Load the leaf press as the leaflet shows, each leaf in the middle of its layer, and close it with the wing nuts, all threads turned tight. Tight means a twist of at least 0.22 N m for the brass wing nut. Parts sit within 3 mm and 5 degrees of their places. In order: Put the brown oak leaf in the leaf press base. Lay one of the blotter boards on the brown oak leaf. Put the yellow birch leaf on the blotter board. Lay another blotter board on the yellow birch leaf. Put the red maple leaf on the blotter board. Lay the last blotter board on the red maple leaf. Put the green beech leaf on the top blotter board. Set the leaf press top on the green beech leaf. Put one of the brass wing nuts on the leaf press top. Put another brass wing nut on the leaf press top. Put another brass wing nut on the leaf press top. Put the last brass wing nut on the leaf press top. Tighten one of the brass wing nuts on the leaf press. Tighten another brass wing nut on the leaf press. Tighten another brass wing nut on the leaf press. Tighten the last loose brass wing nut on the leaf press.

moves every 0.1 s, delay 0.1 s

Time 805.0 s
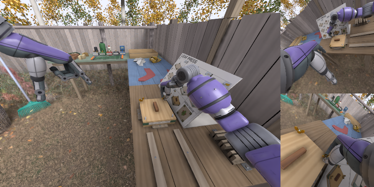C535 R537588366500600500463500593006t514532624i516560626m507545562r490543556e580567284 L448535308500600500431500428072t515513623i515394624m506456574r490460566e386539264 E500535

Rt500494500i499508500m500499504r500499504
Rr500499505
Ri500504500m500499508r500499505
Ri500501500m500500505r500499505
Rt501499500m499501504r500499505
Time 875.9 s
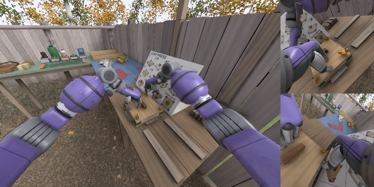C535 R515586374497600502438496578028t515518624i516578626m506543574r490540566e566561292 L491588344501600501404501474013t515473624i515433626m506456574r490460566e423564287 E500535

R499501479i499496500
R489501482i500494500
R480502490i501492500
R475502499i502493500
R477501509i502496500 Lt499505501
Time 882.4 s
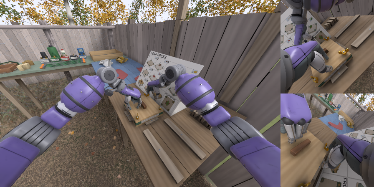C535 R518587368498600503439496579030t515517624i513580625m506543574r490540566e570566289 L491588344500600501404500474014t515474625i515432625m506456574r490460566e423564287 E500535

R496501492i505477496
Ri505477496
Ri505477496 Lt499502500
R495501494
Ri502493499 Lt499501500
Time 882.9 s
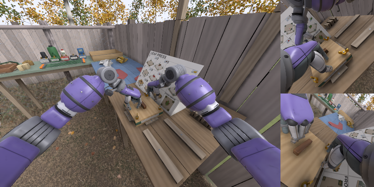C535 R518587366498600503440496580022t515517624i516566623m506543574r490540566e571566288 L491588344499600501404500474015t515474625i515433625m506456574r490460566e423564287 E500535

R497502501i498513503
R493502504i497517504
R492501503i497514502 Li501501500
R494501502i498509501
R497500501i500503500
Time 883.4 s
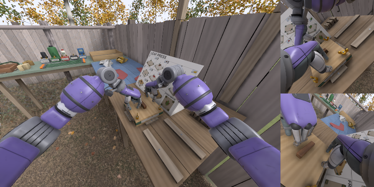C535 R515588366498600503438497579025t515518624i516571625m506543574r490540566e569567289 L491588344500600501404500474014t514474624i515432625m506456574r490460566e423564287 E500535

R498500501i500503500 Lt500501500
Ri500504500
hold
hold
R501500500 Li499500500
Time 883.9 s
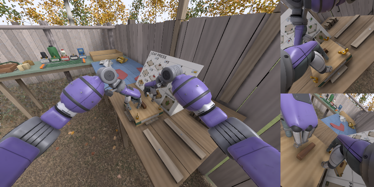C535 R514588366498600503438496579027t515517624i515576625m506543574r490540566e569566289 L491588344500600501404501474014t515474624i515433625m506456574r490460566e423564287 E500535

R502500500i499502501
R504499499
R507497498 Lt501500501
R507492499
R503487500i500499499e504491503
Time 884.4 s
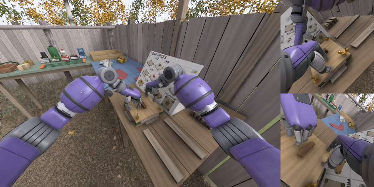C535 R516586365498600503438496579029t515517624i515578626m506543574r490540566e570567289 L491588344500600501403500474014t514474624i515433625m506456574r490460566e423564287 E500535

R499483504i500498499
R497484508
R493489512
R490496517
R490500517 Lt501500500
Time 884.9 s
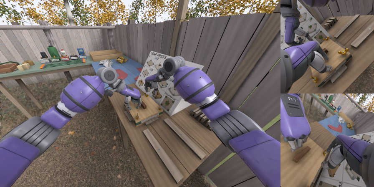C535 R514579368497600502438496579028t515517624i515576625m506543574r490540566e569561292 L491588344500600501404500474014t515474625i515433625m506456574r490460566e423564287 E500535

R492501514
R495501509
hold
Li500499500
R500501501
Lt502500500
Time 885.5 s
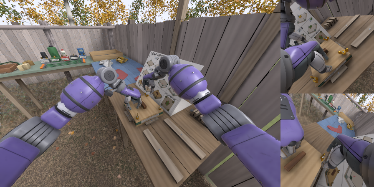C535 R511579373498600503438497579028t515517624i515576625m506543574r490540566e563558294 L491588344500600501404500474014t515474624i515433625m506456574r490460566e423564287 E500535

hold
Li500500501
R498502495
R495503488 Lt501500501
R495509487
R497517490 Li500498500
R499519495
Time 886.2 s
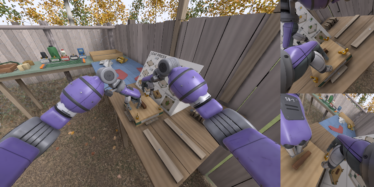C535 R510581369498600503438496579028t515517624i515576625m506543574r490540566e564561293 L491588344501600501404501474013t515473625i515433626m506456574r490460566e423564287 E500535

R500517499
R500511503 Lt500501500
R502506506 Lt500502500
R503501508
R504500509
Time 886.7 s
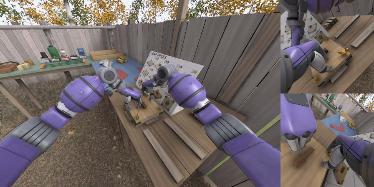C535 R510588369498600503438497579028t515517624i515576625m506543574r490540566e565564291 L491588344500600501404500474013t516473624i515433625m506456574r490460566e423564287 E500535

R502500506
R501501503
hold
hold
R502501504 Li500498501
R505501507 Lt499502501
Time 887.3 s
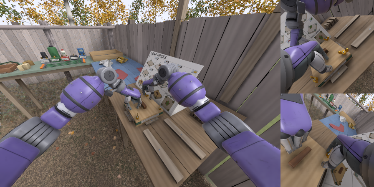C535 R511587371498600503438496578027t515517624i515575625m506543574r490540566e564563292 L491588344500600501404501474013t516473624i515433625m506456574r490460566e423564287 E500535

R507501508
R509501507i498503501
R509501506
Ri497505501 Li500499500
Ri497505500
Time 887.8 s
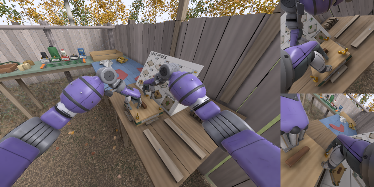C535 R512587373497600502437496578026t515517624i517574626m506543574r490540566e564562293 L491588344501600501404501474013t515472624i515432626m506456574r490460566e423564287 E500535

Lt500504501
Ri496505499
R507502507i496505500
R508502509i495506500
R510502509i495506500 Lt500504501
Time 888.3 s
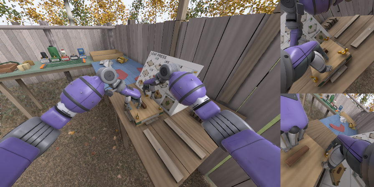C535 R512587373497600502437496577026t515517624i518574626m506543574r490540566e564562293 L491588344500600501404501474013t515473624i515432626m506456574r490460566e423564288 E500535

R513502509 Lt501505501
R513502508i494508500 Li499500500
R512502508
Ri493506499
Ri494500499 Lt501505501
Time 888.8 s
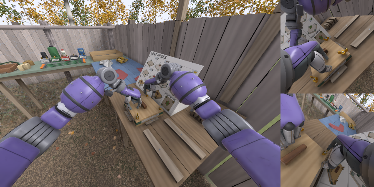C535 R514587374497600503437496577030t515517624i516582626m506543574r490540566e564561293 L491588344500600501404501474013t514473624i515433626m506456574r490460566e423564288 E500535

Ri501496500 Li500499500
R498500502i502494500
R497500504
R494498501
R492497496
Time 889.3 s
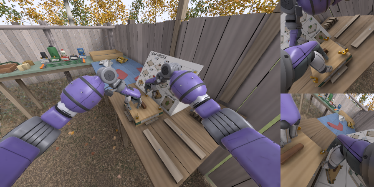C535 R515587376498600503438497579028t515517624i515577625m506543574r490540566e563561293 L491588344500600501404500474014t515474625i515433625m506456574r490460566e423564287 E500535

R493492496
R497486498
R498483500i501497500 Lt501503500
R500486501
R498492499
